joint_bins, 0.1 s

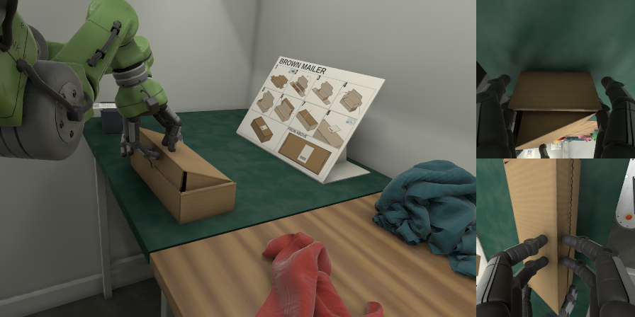R joints -42 -31 64 77 120 122 12, 415 2 105, 34 -10 -94, -90 27 -35, 19, tips 18 -18 145, 18 17 144, -18 17 144, -18 -19 145. L joints 8 3 46 45 76 -132 -152, 505 140 43, -14 -48 -86, 96 -29 0, 126, tips 19 73 146, 18 -73 147, -18 -67 149, -18 66 149. Torso joints 749. Base. Camera -13 -538 371, 73 57 -38, 64 -76 9

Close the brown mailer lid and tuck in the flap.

135 132 131 120 134 138 118 27 128 128 128 128 128 128 128 128 128 128 128 128 128 128 128 128 128 128 128 255 128 128 128 128 128 128 128 126 128 128 130 128 128 128 128 128
